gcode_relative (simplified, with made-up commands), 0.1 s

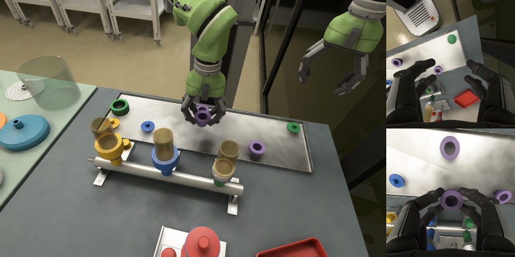R 477 -82 104, 1 0 -100, 5 100 0, 26, tips 19 -19 146, 18 23 146, -18 24 146, -18 -21 146. L 457 199 229, 1 0 -100, 51 86 0, 60, tips 18 38 146, 18 -37 146, -18 -38 147, -18 38 147. Base. Camera 879 -109 518, -65 1 -76, -4 100 4

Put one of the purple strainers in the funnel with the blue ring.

T1 G91 G1 X14.8 Y-8.1 Z22.2 A0.0 B0.0 C0.0 S10.8
T2 G91 G1 X0.0 Y0.0 Z0.0 A0.0 B0.0 C0.0 S60.2
